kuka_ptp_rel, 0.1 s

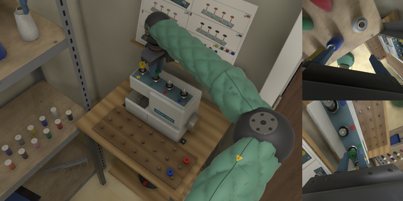R joints 110 48 -116 76 105 -82 165, 918 -458 972, 0 0 -100, -63 78 0, 25. L joints 120 14 -104 65 -62 97 -132, 902 -9 1260, 0 0 -100, 0 -100 0, 110. Torso joints 585. Camera 178 -373 1715, 63 -6 -78, -7 -100 2

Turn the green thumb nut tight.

R: GRIP(18.8)
